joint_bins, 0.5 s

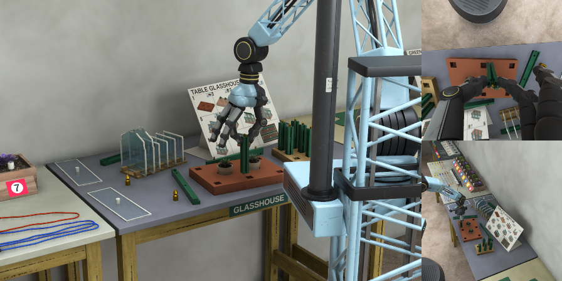R joints 4 21 40 123 -15 40 -62, 502 274 175, -1 6 -100, -30 95 6, 13, tips 0 -19 175, 30 94 177, 0 18 177, -30 95 176. Torso joints 470. Base. Camera -1418 648 792, 94 -13 -31, -14 -99 -1

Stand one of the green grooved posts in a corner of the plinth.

98 141 129 115 115 130 163 1 128 128 128 128 128 128 128 128 128 128 128 128 128 128 128 128
